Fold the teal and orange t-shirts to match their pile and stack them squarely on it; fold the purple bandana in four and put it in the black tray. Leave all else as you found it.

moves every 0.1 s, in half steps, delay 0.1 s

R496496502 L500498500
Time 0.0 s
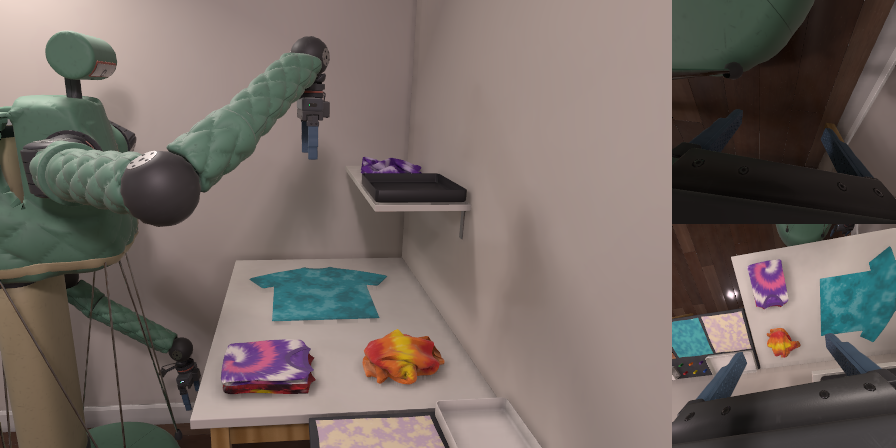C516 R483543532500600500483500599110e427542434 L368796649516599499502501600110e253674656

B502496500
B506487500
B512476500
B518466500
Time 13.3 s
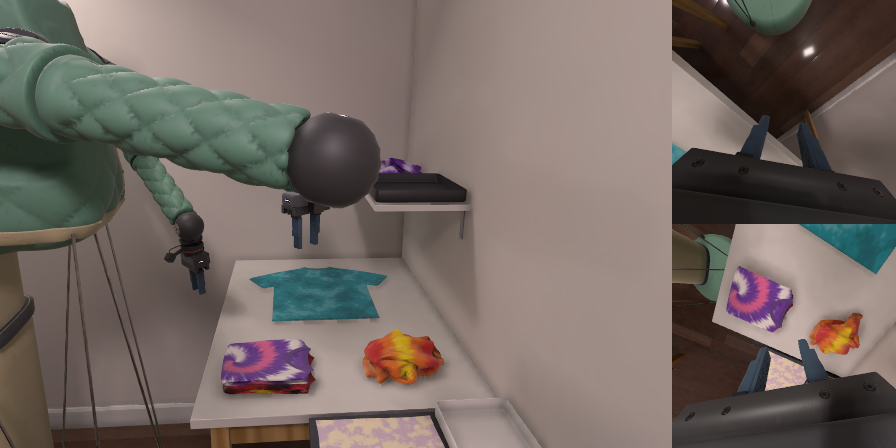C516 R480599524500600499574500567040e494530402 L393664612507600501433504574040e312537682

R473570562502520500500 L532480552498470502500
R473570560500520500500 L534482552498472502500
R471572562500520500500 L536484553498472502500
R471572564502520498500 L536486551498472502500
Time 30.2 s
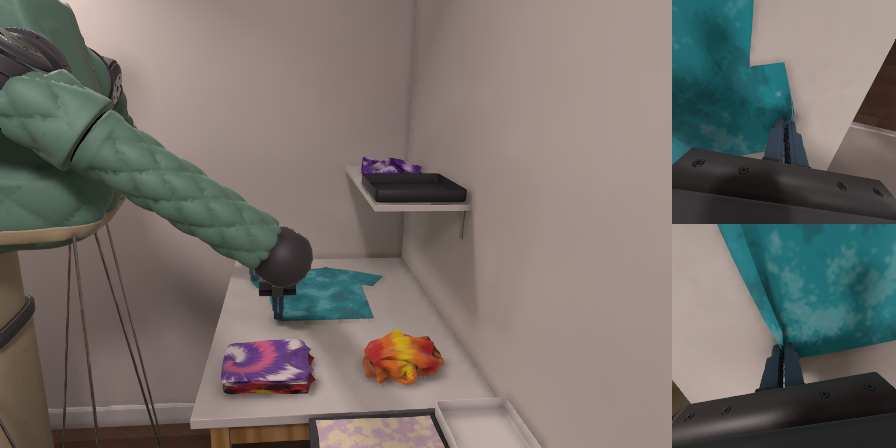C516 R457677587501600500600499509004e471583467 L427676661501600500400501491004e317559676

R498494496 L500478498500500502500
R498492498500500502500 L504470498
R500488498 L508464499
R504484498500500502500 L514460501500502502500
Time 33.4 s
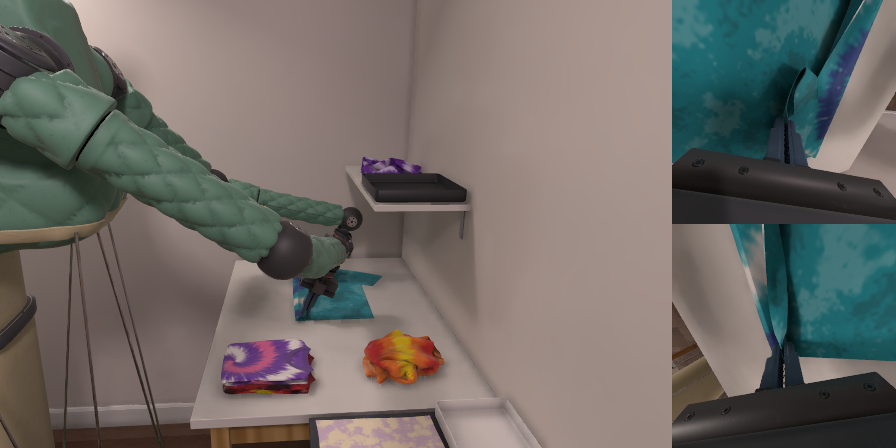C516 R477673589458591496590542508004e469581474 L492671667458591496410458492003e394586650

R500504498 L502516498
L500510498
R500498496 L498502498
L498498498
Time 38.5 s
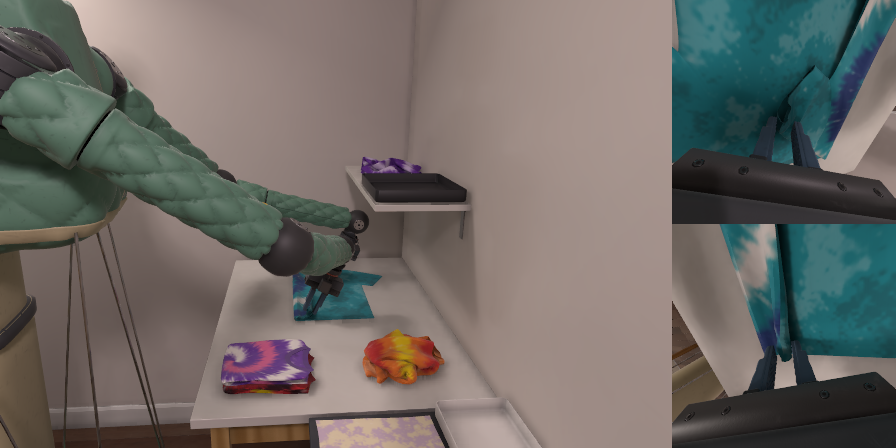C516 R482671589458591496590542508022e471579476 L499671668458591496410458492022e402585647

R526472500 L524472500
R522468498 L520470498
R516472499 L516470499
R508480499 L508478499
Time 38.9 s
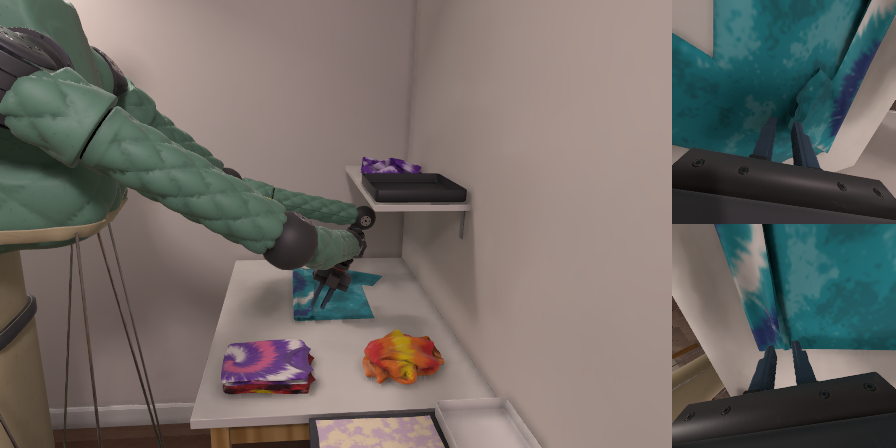C516 R488666589458591496590542508022e473576476 L504666668458591496410458492022e406582646

hold
hold
L498496496
hold
hold
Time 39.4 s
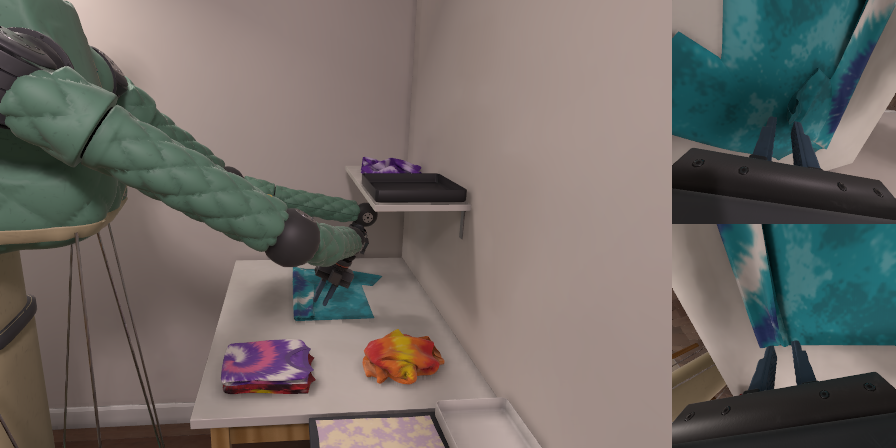C516 R488665590458591496590542508022e473575476 L505665668458591496410458492022e407582646

Re494508521 Le525500490
Re495512518 L498494498e523506492
Re499516516 Le521514492
R500492498e501516514 Le520516494
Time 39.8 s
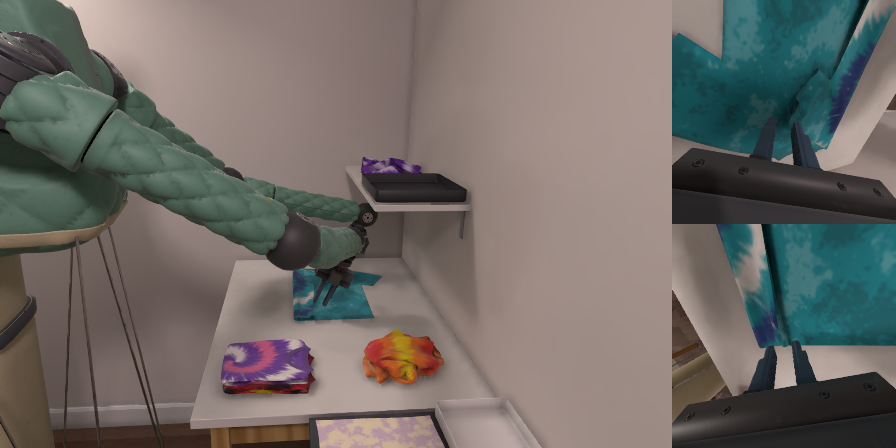C516 R488665590458591496590542508022e474578475 L505665668458591496410458492022e406584648

Re503520512 Le518520497
Re503522512 Le518522497
Re503524512 Le518526497
Re505526512 Le518528497
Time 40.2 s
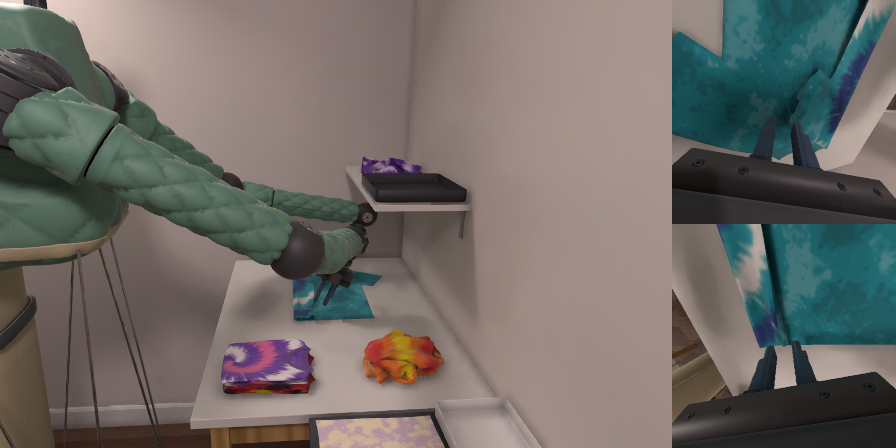C516 R488664589458591496590542508022e476582473 L505665668458591496410458492022e404589650

Re505526512 Le518530499
R498496496e507526512 Le518530499
Re507528512 Le518530499
Re505528512 Le518530499
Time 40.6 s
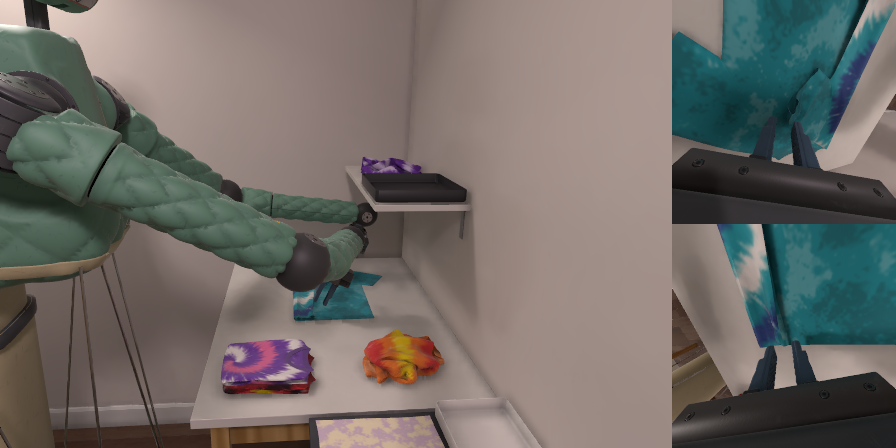C516 R488665589458591496591542508022e479588471 L505665668458591496410458492022e403596653

Re505526514 Le518530499
Re503524514 Le518528497
Re501522514 Le520524496
R498498498e501520516 Le520520494
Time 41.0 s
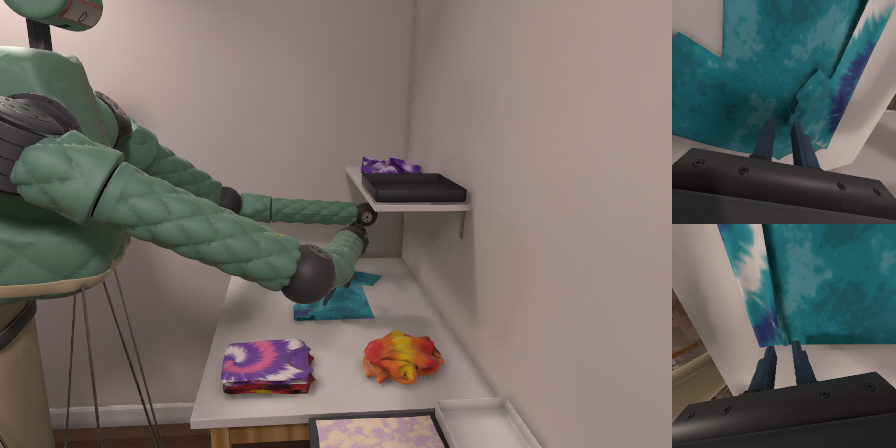C516 R488664589458591496590542508022e481593469 L505664668458591496410458492022e402602655

Re499518516 L498498496e520520494
Re499512516 Le519514492
hold
R500498498
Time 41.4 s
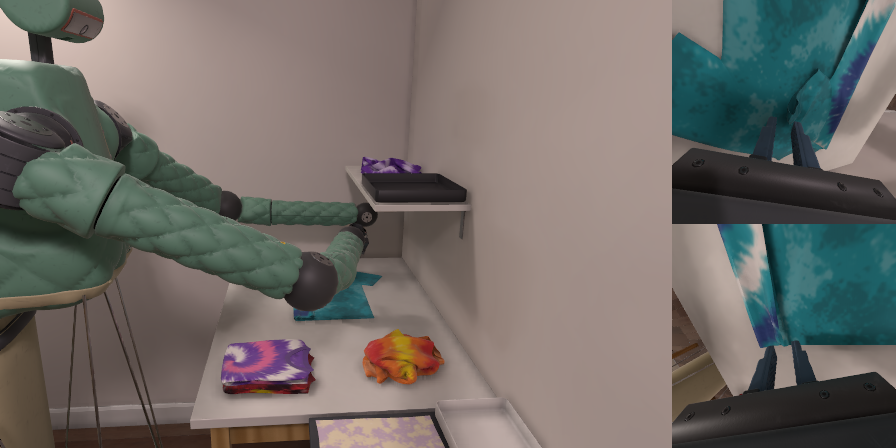C516 R488664589458591496590542508022e483595469 L505665668458591496410458492022e402605656

hold
hold
hold
R510500499500500496516 L510500499500500496518
R524502500501500492500 L524502500501500492500e531492492
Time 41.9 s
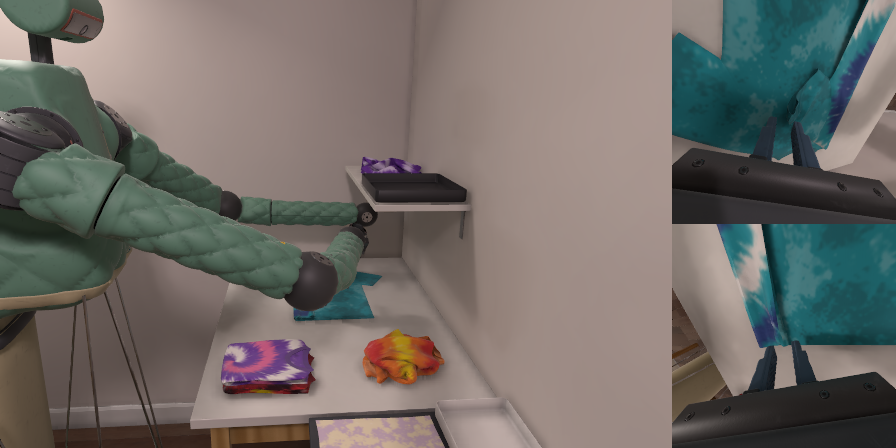C516 R489665590459591496591542508022e483595469 L506665668458591496410458492022e402605656

R540504501503500486500 L538502499501500486500e536484493
R554506502503500482500 L550502502503500482500e541486485
R569506505502500478500 L564506503502500476500e548494474
R583508504502500472500 L578510502502500472500e554500466
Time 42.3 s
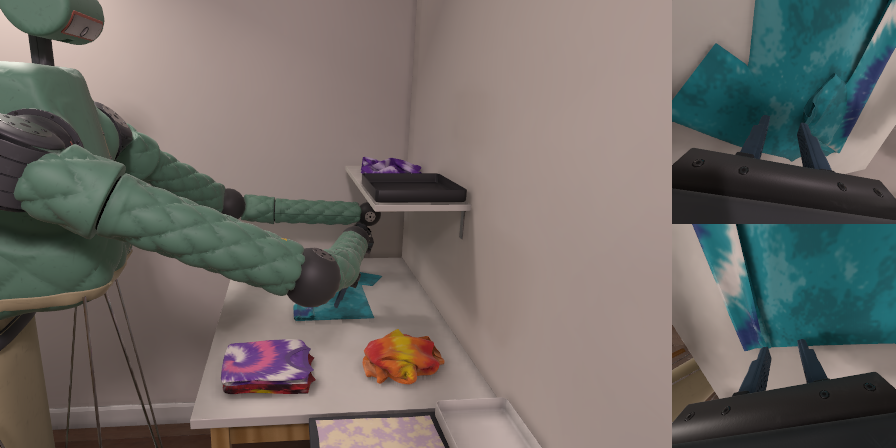C516 R499666590469595497595531509038e484592471 L515666669468595497406468492040e407603655

R587508505504500470500 L582508502504500470500e555500464
R585508505504500472500 L580506502504500470500e553500464
R575506504502500474500 L572504502502500474500
R562504503502500478500 L560504503502500478500e547506460
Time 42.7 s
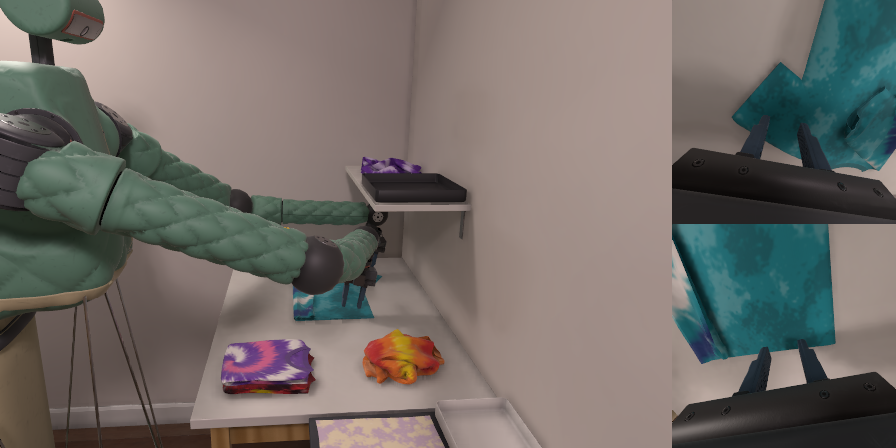C516 R518669592489599499599512509038e485587474 L533669670489599499401489491040e414603650

R546502502503500484500 L542502501503500482500e541508465
R532500500501500488500 L528500500503500488500
R514498499 L514498499
hold
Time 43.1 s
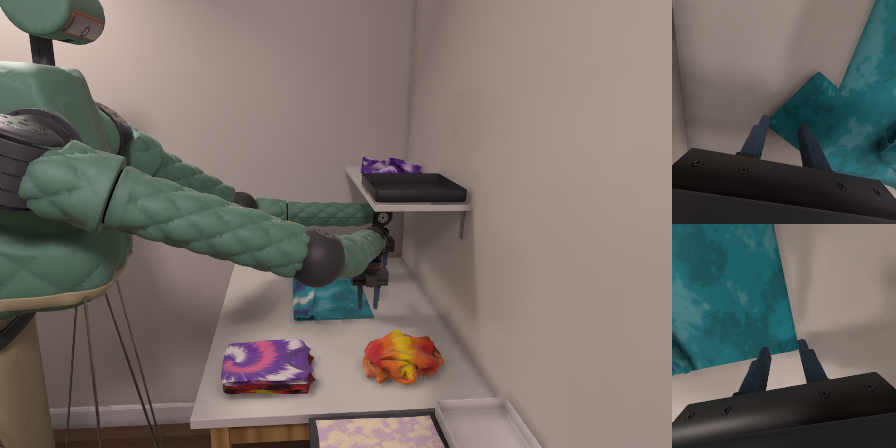C516 R527670593499600500600501509038e486585476 L542670671499600500400499491040e417604647

R498496498 L498496498500500498500
hold
R500498498
R500502498 L500500498
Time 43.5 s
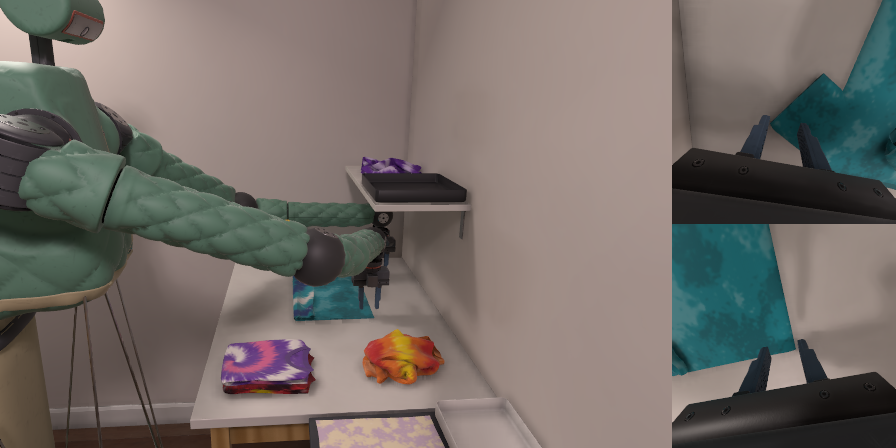C516 R527670593500600500600500509038e486585476 L542670671500600500400500491040e417604647

R502506498 L502504498
R504510498 L502510498
R506514498 L502514498
R502516498 L500516498
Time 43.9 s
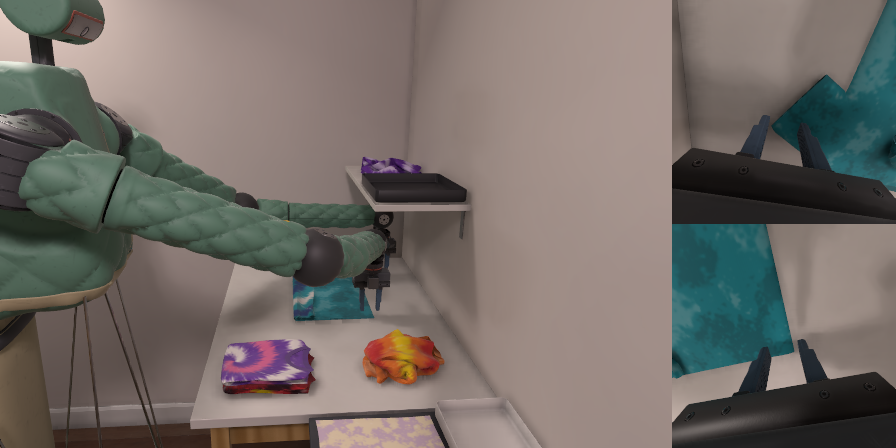C516 R528673593499600500600501509038e485586477 L543673671500600500400500491040e418604646

R500516498 L500514498
R498512498 L498512498
R498508498 L498508498
R498504496
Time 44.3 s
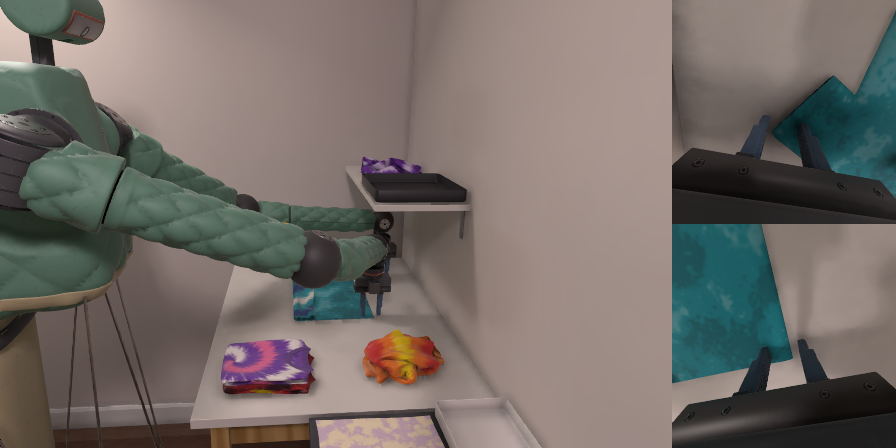C516 R529677593499600500600501509038e484588478 L544677671500600500400500491040e419605645

hold
R498500498
hold
R498500498500500498488 L498498498500500500486
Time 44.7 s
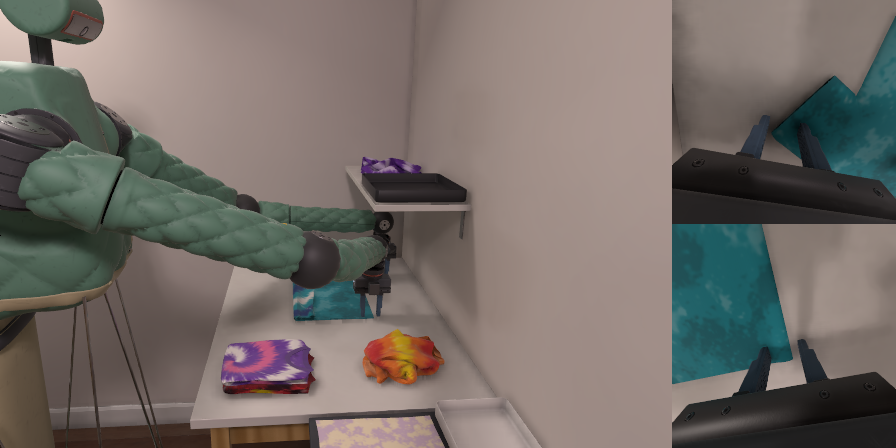C516 R529677593499600500600501509038e483588479 L544677671500600500400500491040e419605644

hold
hold
hold
hold
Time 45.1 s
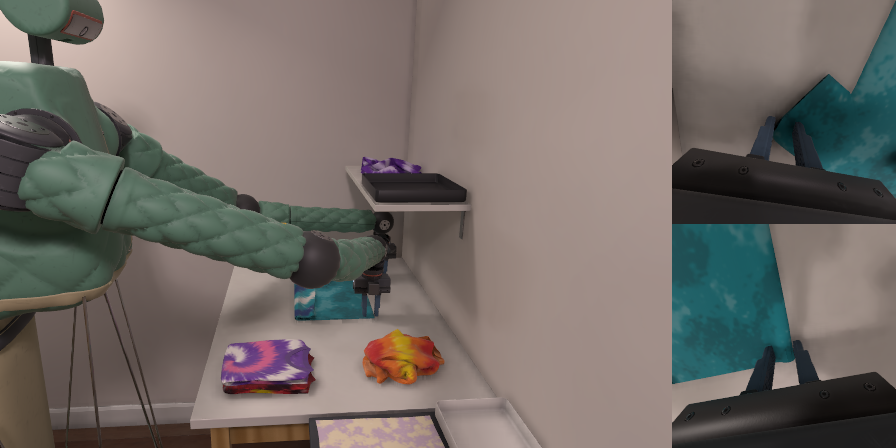C516 R529677593500600500600500509026e484588479 L544677671500600500400500491026e419605644

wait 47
R498500496502500500490 L498498498500498498490
R498500496502500500490 L498498498500498498490
R498500498500500500490 L498498496500500500490
R498500498500500500495 L498498496500500500496
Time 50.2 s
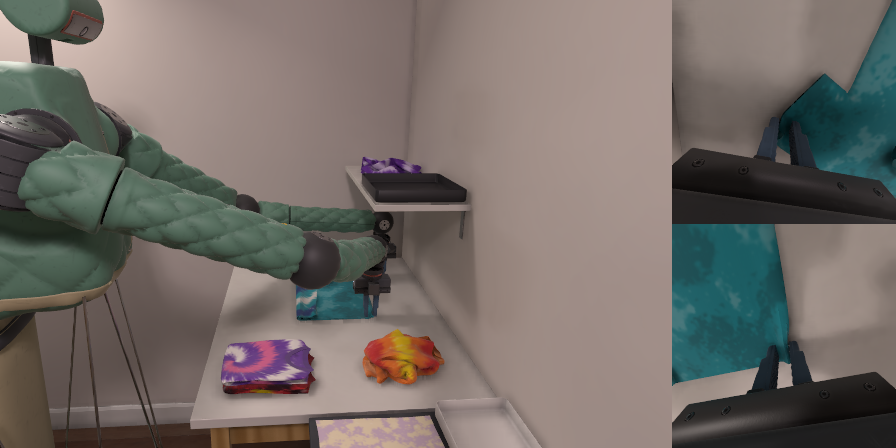C516 R529677593500600500600500509017e484588478 L543677671500600500400500491016e419605644

hold
L498498498
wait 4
R500500498500502498494 L498498498500500500494
R500500498500502498494 L498498498500500500494
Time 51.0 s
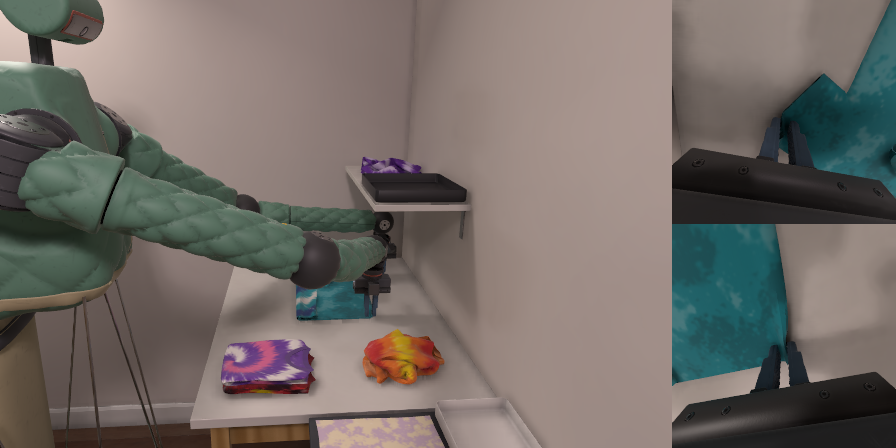C516 R529677593500600500600500509012e484588478 L543677671500600500400500490012e419605644

R498500498500500500494 L498498498500500500494
hold
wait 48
L498494498
R498498496 L498488498502500498500
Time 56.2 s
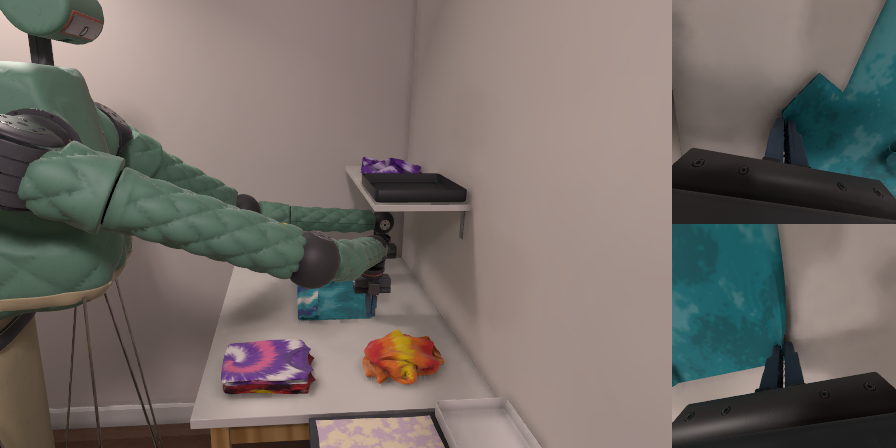C516 R529677593500600500600500509005e484588479 L544677671499600500400499491004e420605644

R496494496 L496480498
R496492498502500498500 L492472497500500498500
R494488498 L486464497500500498500
R492486497500500496500 L482460497500500496500
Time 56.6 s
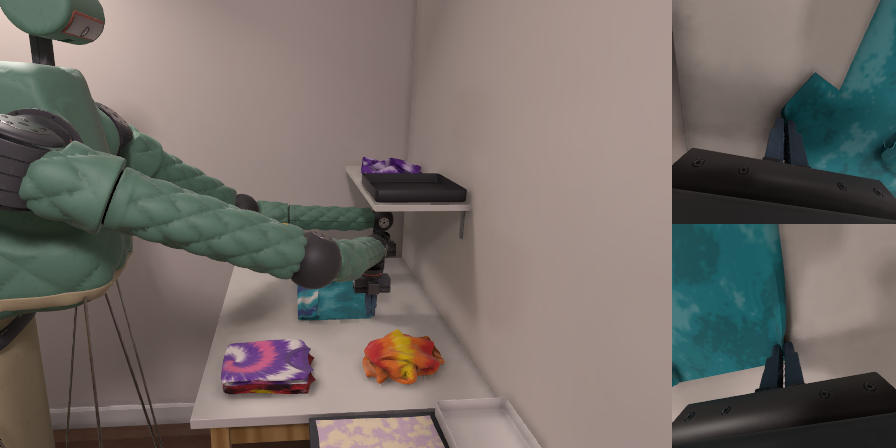C516 R529676593501600500600499509005e484587477 L543673671501600500400501491004e416605647

R492484497500500494500 L476460498500500496500
R490486497502500494500 L471462494500500494500
R490486497502500494500 L465464495501500492500
R488486497501500492500 L461466495501500492500
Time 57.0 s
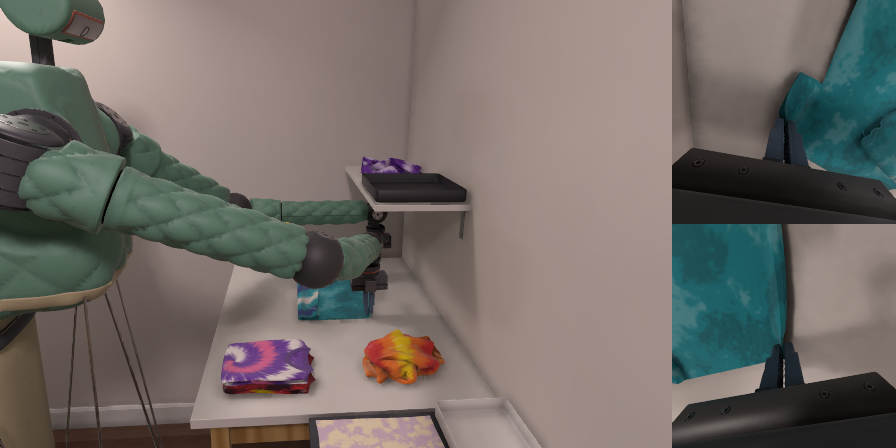C516 R527674593504600501600496509005e486586475 L537665670505600501401505491004e406606653

R488486497501500492500 L456470495499500492500e462500523
R486488497499500490500 L454472496499500492500
R484490497499500490500 L451474494499500490500
R484490495501500490500 L447478494501500490500
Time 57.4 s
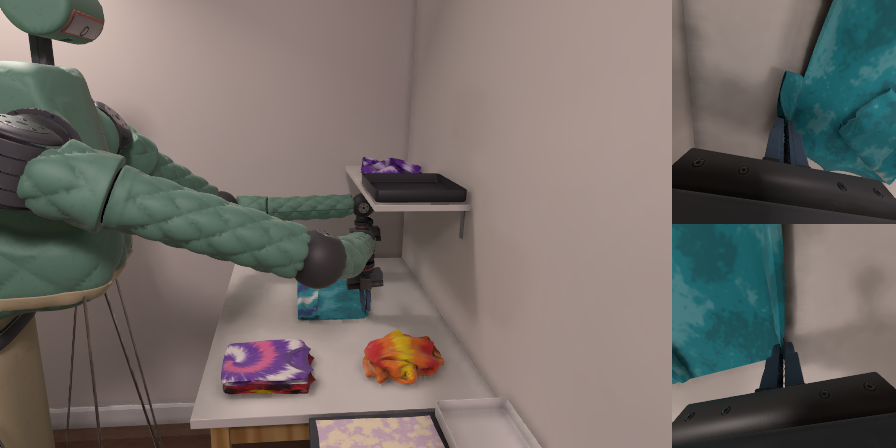C516 R524672593511599501599489509005e487584472 L528659669511599501401511491004e392606660

R484490495501500490500 L445480494501500490500
R482492497501500488500 L443484492499500488500
R482494497501500488500 L441490495499500488500
R482494495501500488500 L443494494501500488500
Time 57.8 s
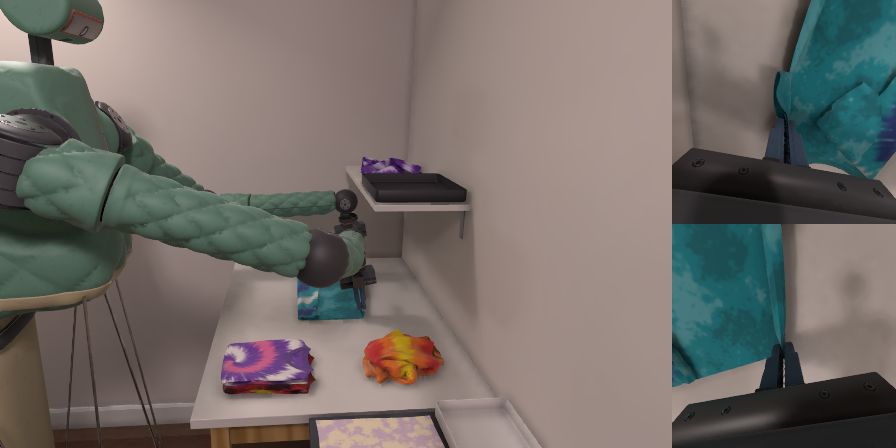C516 R521670593520598502598480509005e488584470 L516656668520598502402520491004e376606667

R484494495501500488500 L443496494501500488500e439492521
R484494497501500488500 L443498492501500490500
R484496497501500488500 L443502494501500490500
R484498497501500490500 L445508494499500488500
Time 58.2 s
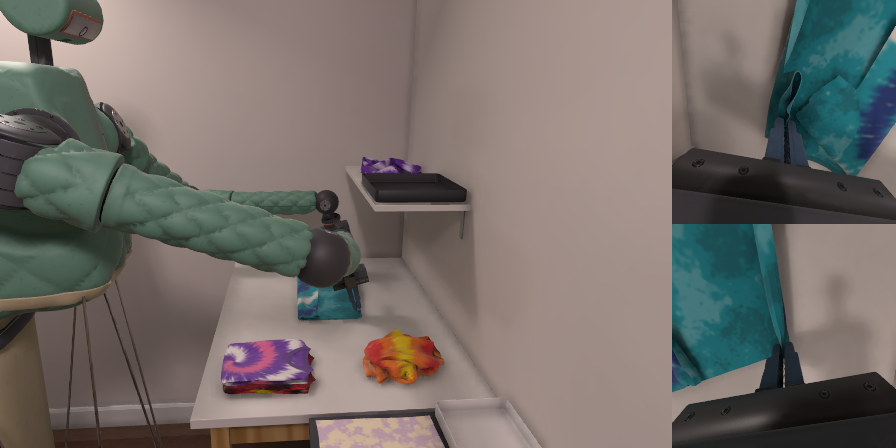C516 R517670592528596502595471509005e489583468 L504656667528596503405528491003e360602672

R484500495501500490500 L450510496499500488500
R484500497501500490500 L451514494501500490500
R488500497501500490500 L455518493501500492500
R488502497499500492500 L460520495499500492500
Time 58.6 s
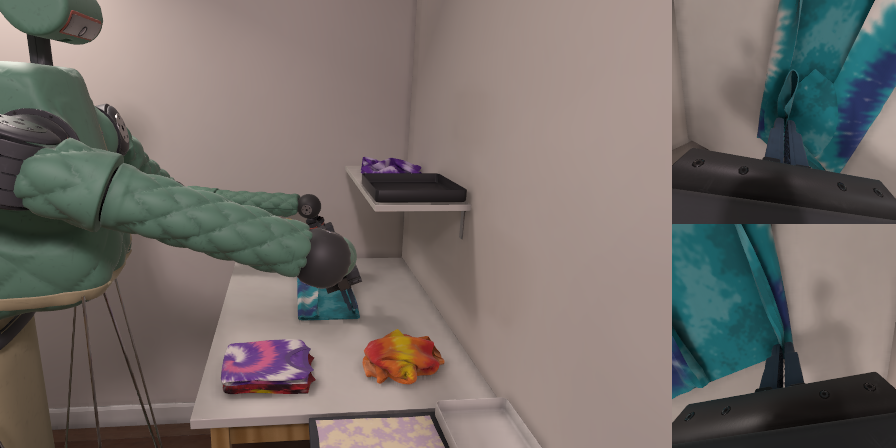C516 R514670592536593503593464508004e489583468 L494659666536593503407536492003e346599675

R488504497500500494500 L466522497500500494500
R490504499502500494500 L468526496502500494500
R494504496502500494500 L474528496
R494504496500500496500 L480528496500500496500
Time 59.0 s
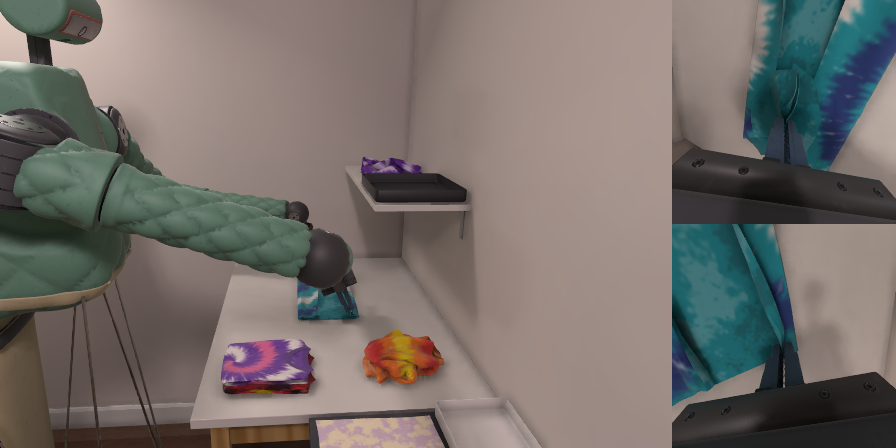C516 R512672592540591504591459508004e488584468 L487665666541591504409541492003e338598675

R494504496 L488524497
R496504498500500498500 L490522497500500498500
R498502498 L494514498
R498500498 L496510498
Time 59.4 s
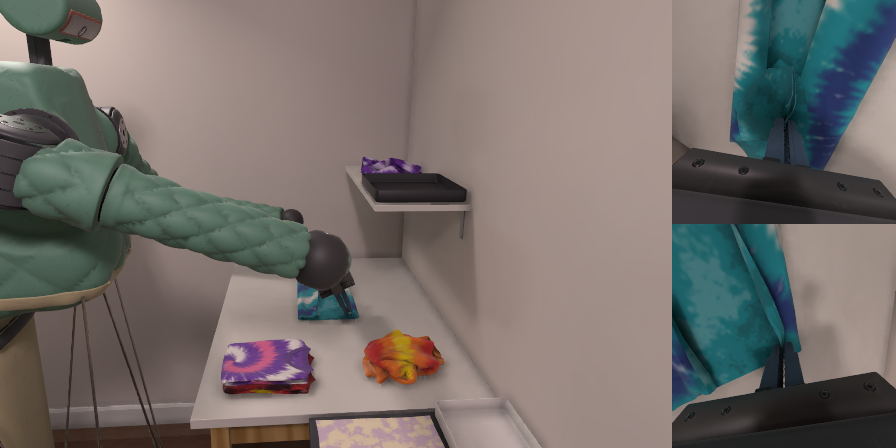C516 R512673592542591503590458508004e488585469 L484671666542591503410542491003e336600674

hold
hold
hold
R490496497 L494496498
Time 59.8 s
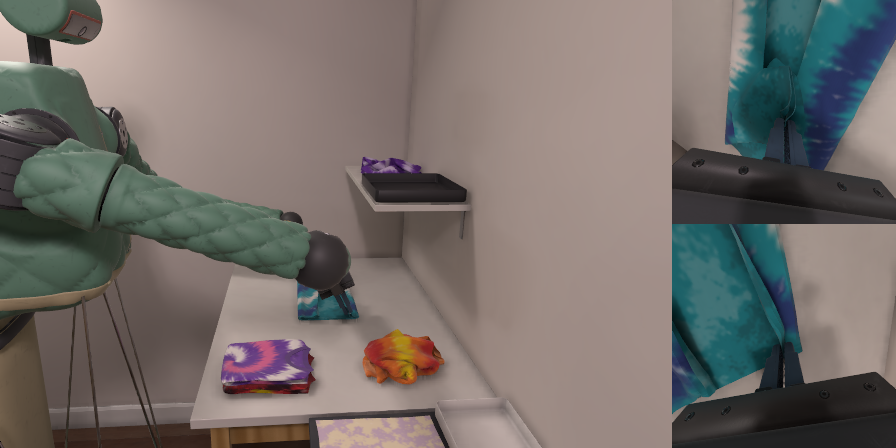C516 R512673592542591503590458508004e488585469 L484672666542591503410542491003e336600674

R482496495 L490496499
R476494496 L488496497
R478494498 L490496497
R488496497 L494496498
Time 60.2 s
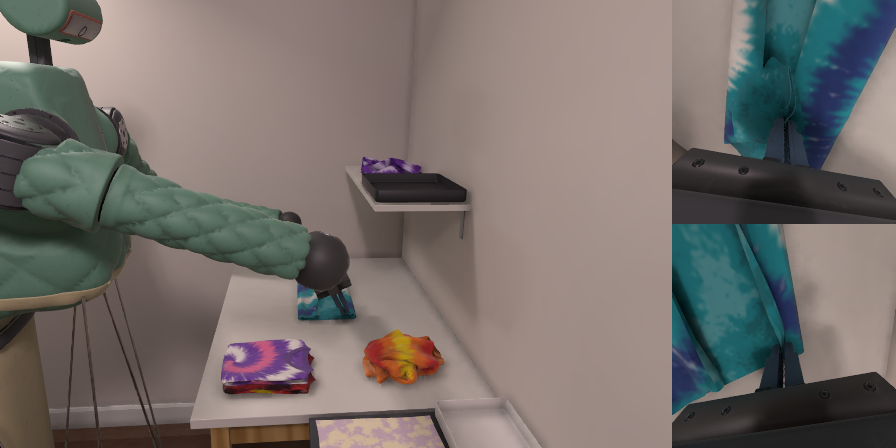C516 R508673591542591503590458508004e488585468 L482673665542591503410542491003e335599675

hold
R498496498
hold
hold
hold
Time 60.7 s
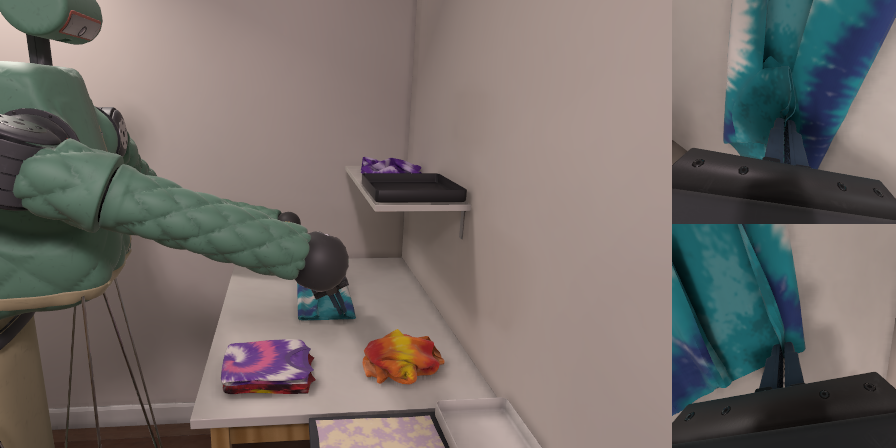C516 R507673591542591503590458508004e488585468 L482673666542591503410542491003e335599675

R498494498500500500518 L496494496500500500518
R496494498 L496492496
R494494498 L496492498
R494494496 L494494498
R492494497 L490494497
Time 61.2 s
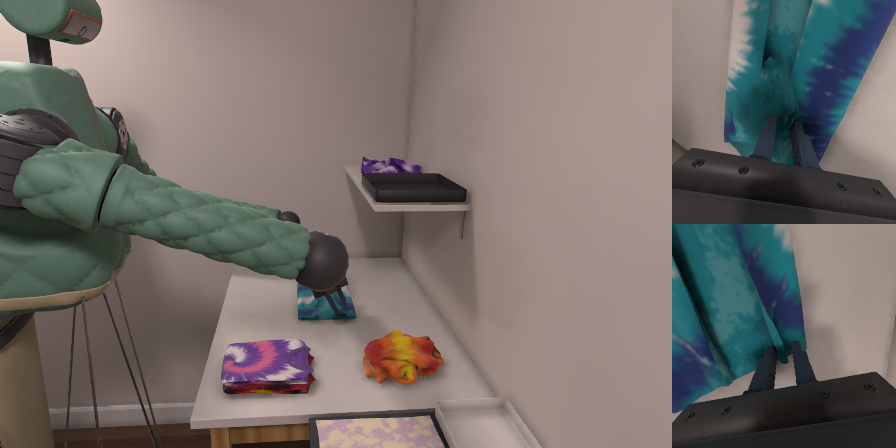C516 R506673591542591503590458508022e488585468 L482672665542591503410542491021e334598675

R488494497 L486494497e502496502
R482494497 L482494497
R478494496 L478494498
R474492496 L474490496
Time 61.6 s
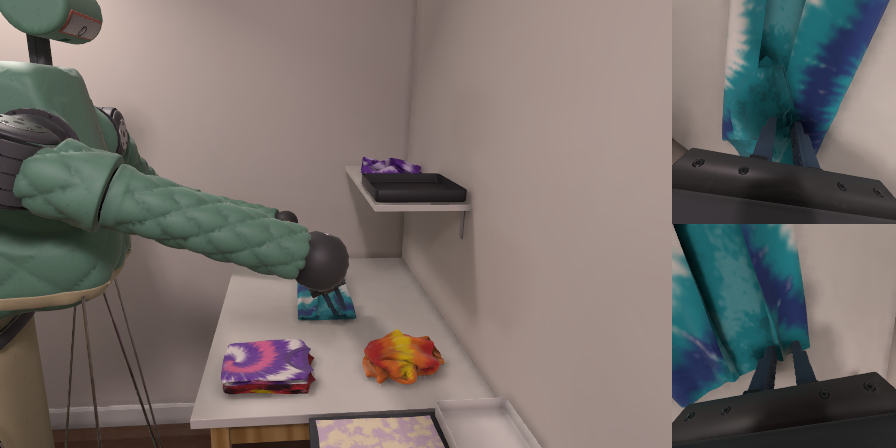C516 R504672591542591503590458508022e488585468 L479672665542591503410542491021e332594676

R472488496 L472486496
R472480496 L470482496
R474474496 L472476496
R476470496 L474470496
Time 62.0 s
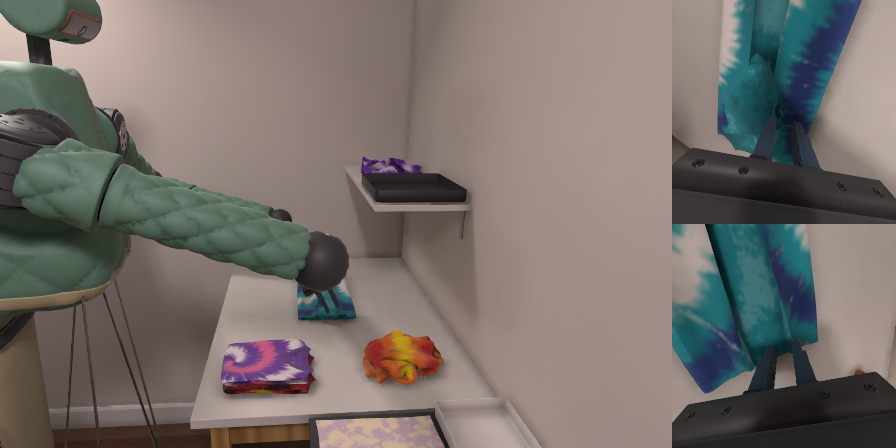C516 R498669591542591503590458508022e489584467 L473669665542591503410542491021e327588679

R480472496 L478470498
R488482497 L488480497
hold
hold
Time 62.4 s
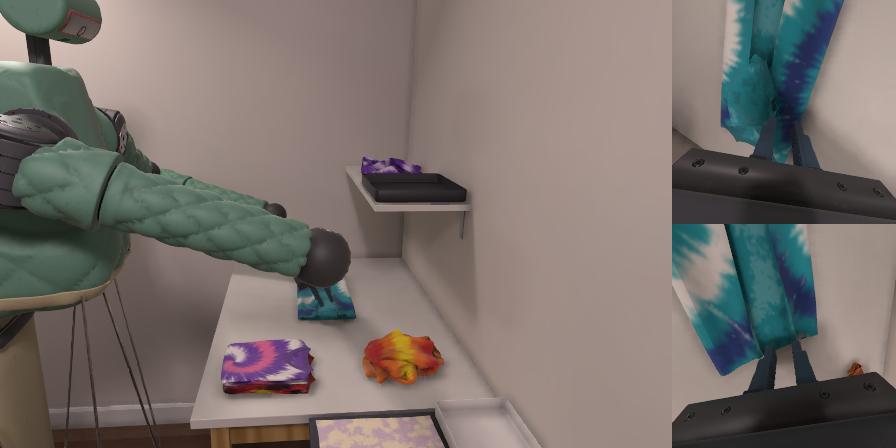C516 R494665590542591503590458508022e489583467 L470664664542591503410542491021e325583681

hold
R498496498502506500516 L498496500502504500516
R498496496502510502500 L500496504504510502500
R500498496504516504500 L504496506504516504500
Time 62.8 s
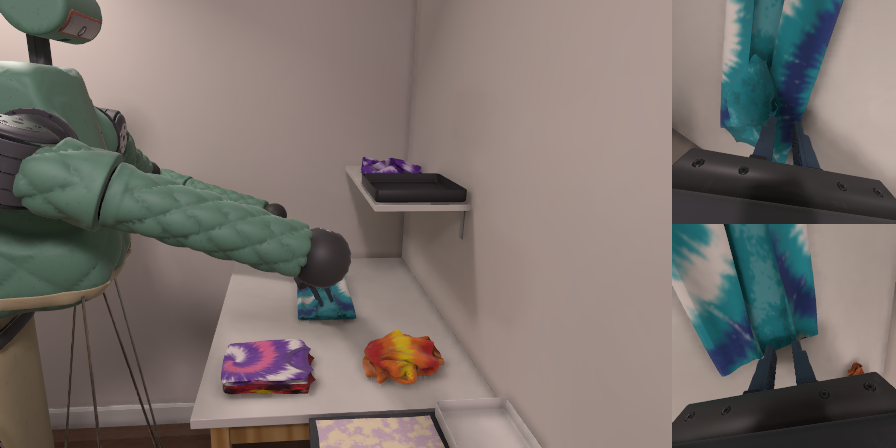C516 R494665590542591503591458505024e489583467 L470665665542591503409542494021e326582681

R500500496504522506500 L507498508504522506500
R500500496504528506500 L509498511504528506500
R500500496507530508500 L509498515507532508500
R500500496509534507500 L509498517509534507500
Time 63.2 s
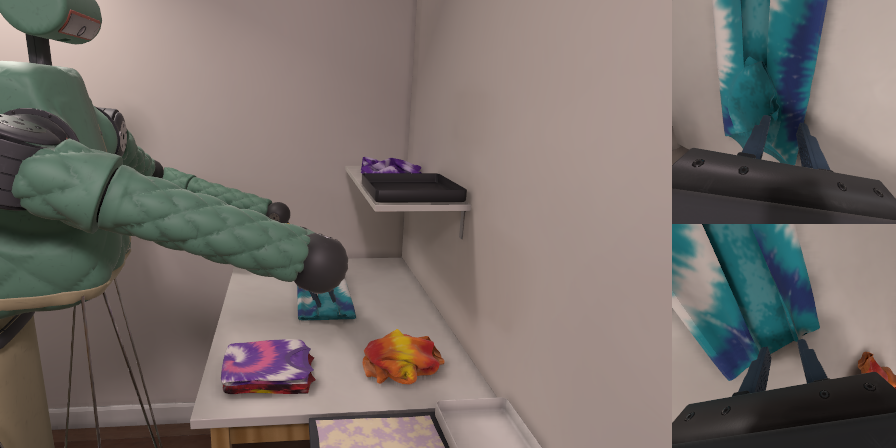C516 R495666590538593499592462488038e487588467 L472665667538592499408538512037e330581682

R500498496509534507500 L509500515507534508500
R498500496507534508500 L509500513507532508500
R498500496507534508500 L511498515509532509500
R498498498507534508500 L511498515509534509500
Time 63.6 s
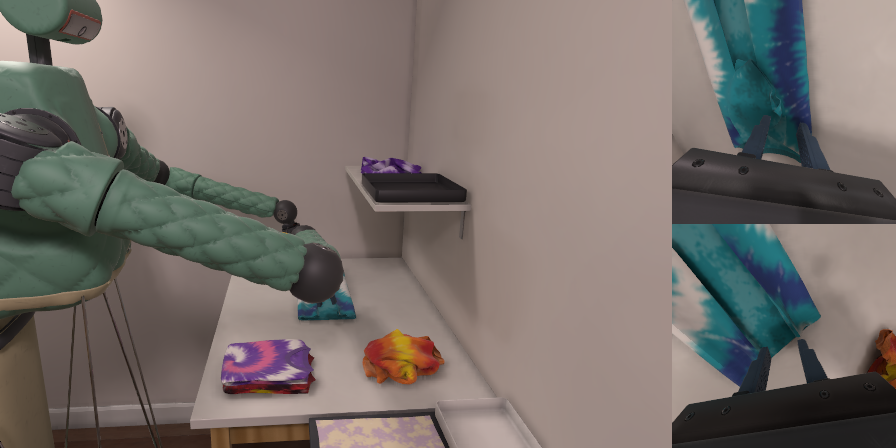C516 R495666590531595495587469462038e485593467 L475666671532595495412531537037e335583682

R500500496507534508500 L511498515507534508500
R500500498507534508500 L509500515507534508500
R498500498507534508500 L509498517507534508500
R498500498507532508500 L509498517507532508500
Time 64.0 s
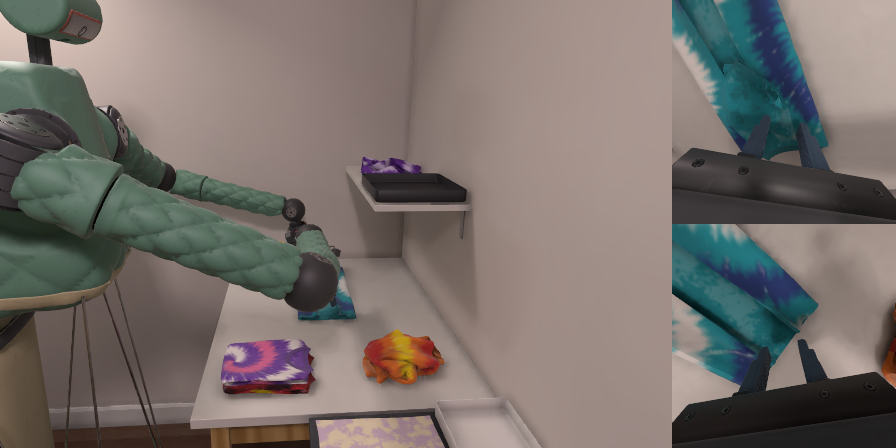C516 R495667590524597493576477440038e482597468 L477667675524597493424523560037e341585681

R500500496507532508500 L509498515509532507500
R500498496509534507500 L509500515509534507500
R498500498509534507500e481530510 L511498517507534508500
R498500498507534508500 L511498517507534510500
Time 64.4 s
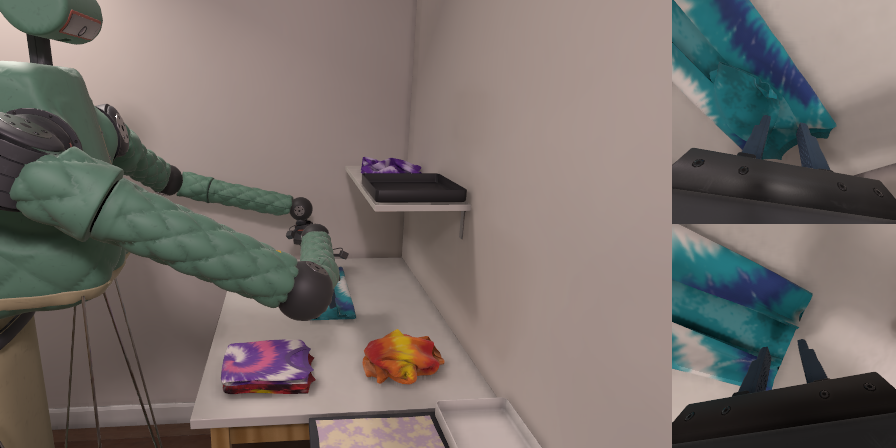C516 R495667589516598493559485421038e479603466 L480667679516598493440516579037e347587680

R496500498507534508500 L509498517509532509500
R498498500507534508500 L509500517509534507500
R500498498507532508500 L509498517509534507500
R500498498507534508500 L509498517509534507500
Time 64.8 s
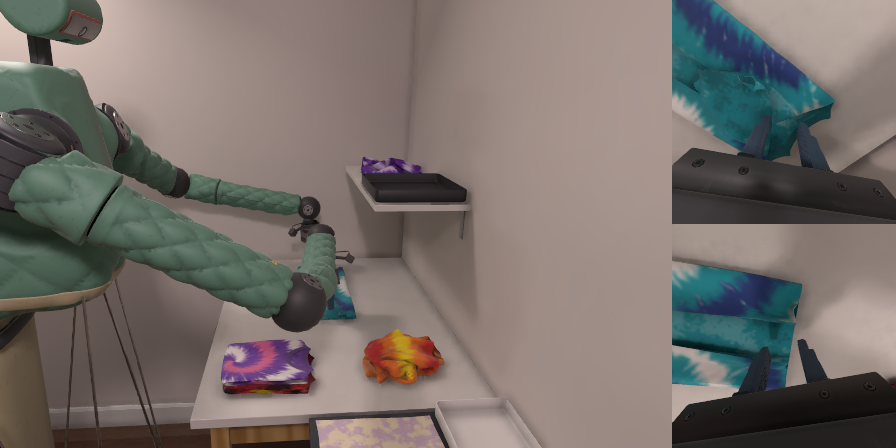C516 R495668590508600495538492408038e477607466 L482668683509599495461508592037e354589679

R500500498507534508500 L511498517507532508500
R498498500507530508500 L509498515507528508500
R498500500506524506500 L507496513506524506500
R498498500504518504500 L503496510504518504500
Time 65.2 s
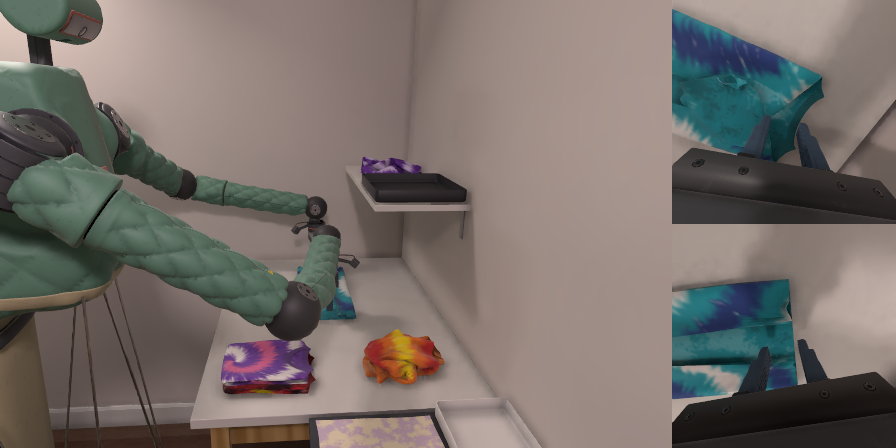C516 R495668590502600498516498401038e474612465 L485668687502600498484502599037e359590679

R498496498502512502500 L502498504502512504500
R498496498 L502496502502506502500
R498498498502502500500
hold
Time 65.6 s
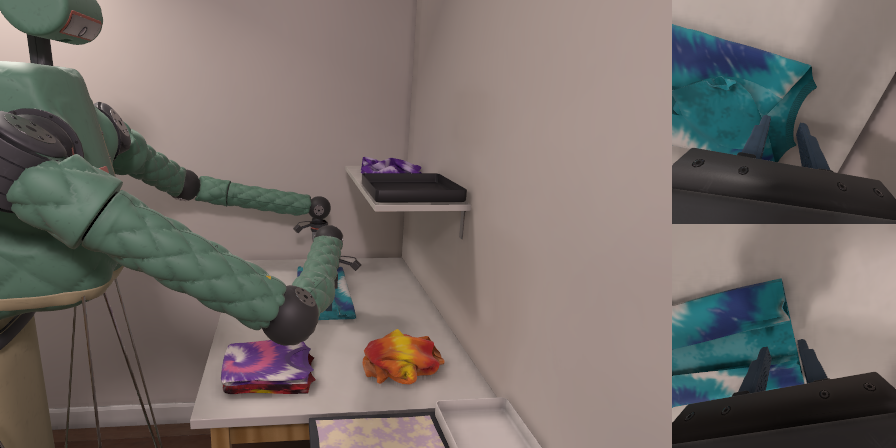C516 R495669590500600500508500400038e473613465 L486669688500600500491500600037e361590678

R498496498500500500500
hold
R500500496 L498498498
R500502494 L498502500
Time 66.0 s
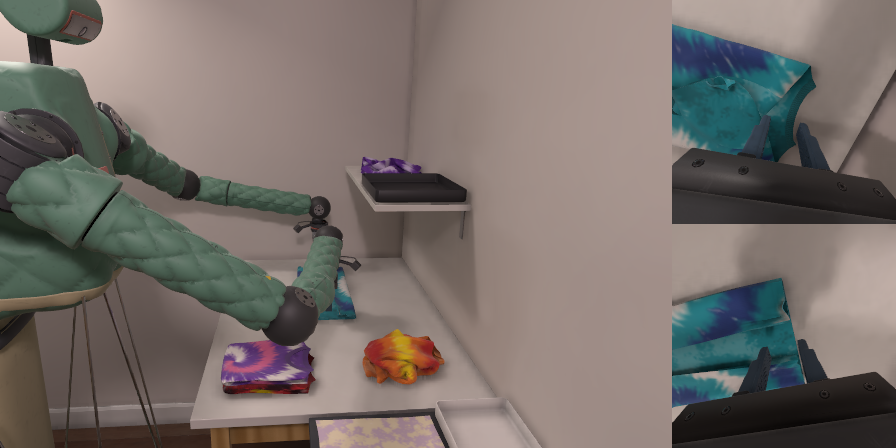C516 R495669590500600500508500400038e473613464 L486669688500600500491500600037e361590678

R500506494 L500506502
R500508494 L500508504
R502512494 L500510504
R502514494 L500512504
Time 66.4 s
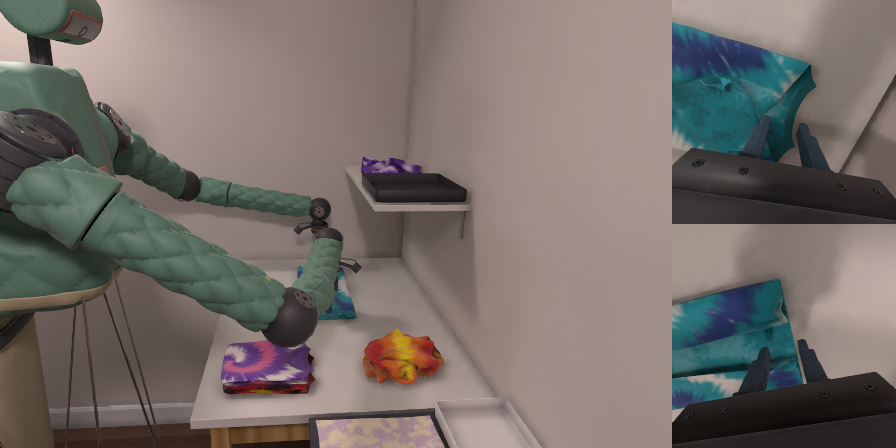C516 R495671589500600500508500400038e473614464 L486671689500600500491500600037e362592678

R500516494 L500514502
R500514494 L498514502
R500512496 L498512500
R500510498 L498510498
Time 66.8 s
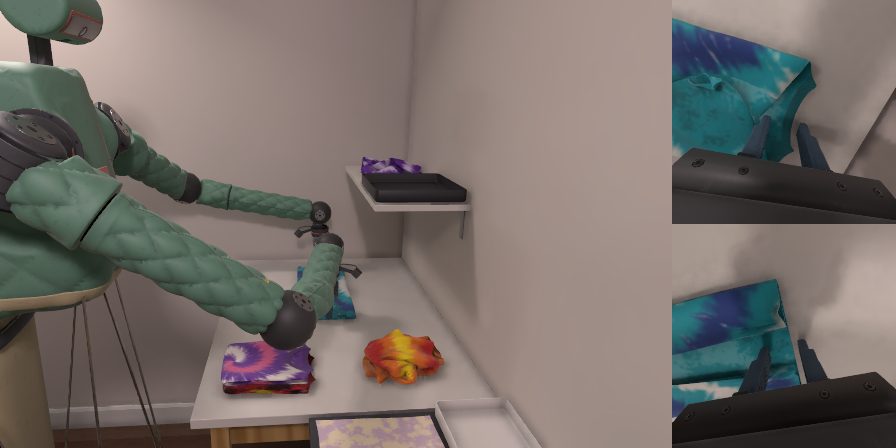C516 R496675588500600500508500400038e472615463 L486675690500600500491500600037e362593677

R498506500 L498506496
R498504498 L498504496
hold
hold
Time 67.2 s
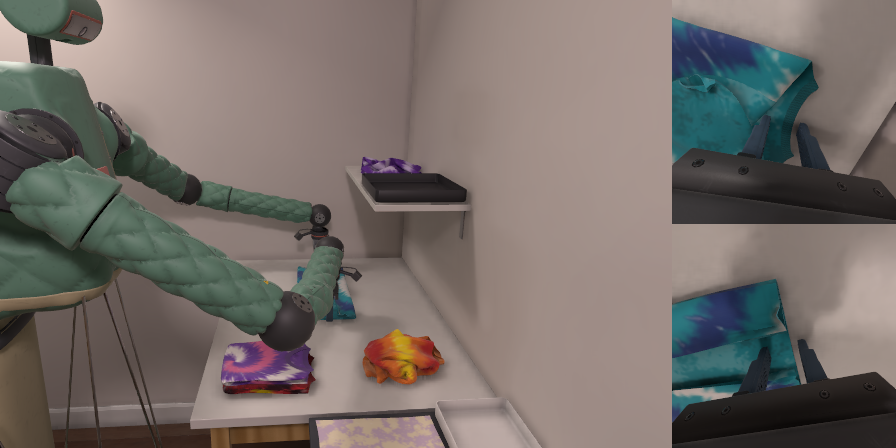C516 R496677588500600500508500400039e472615464 L486677690500600500491500600037e363594676

hold
R498500502500500500487 L500498494500500500488
R497500508 L499498490
hold
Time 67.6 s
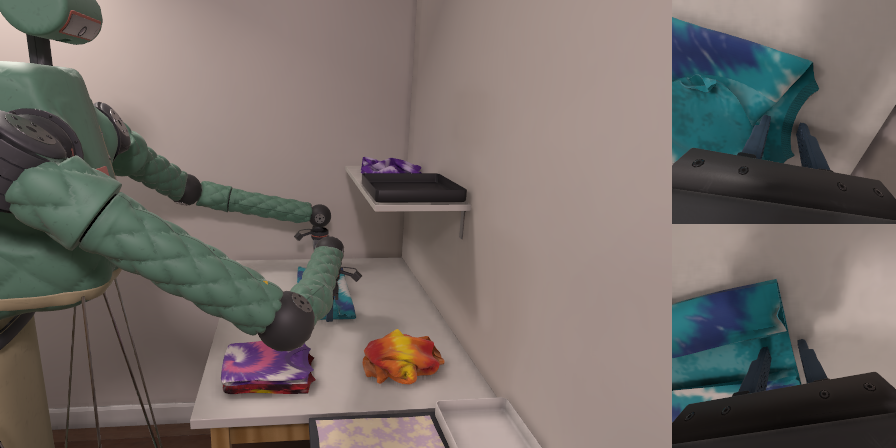C516 R496677589500600500508500400026e472615465 L487677689500600500491500600027e363594676

hold
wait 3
R498500502500500500490 L499498492502500500490
R498500506500500500490 L499498488502500500490
R498498506500500500490 L499498490500500500490
